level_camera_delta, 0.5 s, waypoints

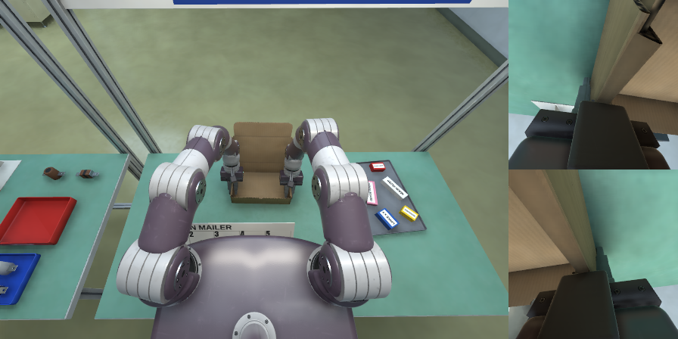R 157 865 406, -1 93 -37, 100 0 -2, 14. L -97 860 421, -1 92 -39, 100 0 -2, 14. Base. Head 0 58. Camera 888, 0 85 53, 100 0 0

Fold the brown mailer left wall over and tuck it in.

R499504497496501500498 L500518496497500500498 B500500500 E500499
